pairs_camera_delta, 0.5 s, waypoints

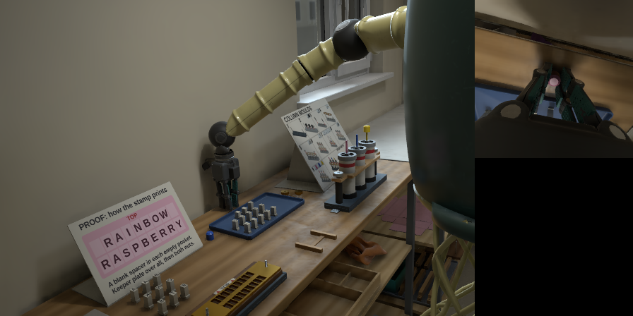R -29 148 1456, 9 96 27, 65 -26 71, 19. Camera 558, -8 -96 -27

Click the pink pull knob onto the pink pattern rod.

position x=-1 y=-25 z=-7 rotation rx=+0.1 ry=+0.0 rz=+0.1 grip=-10
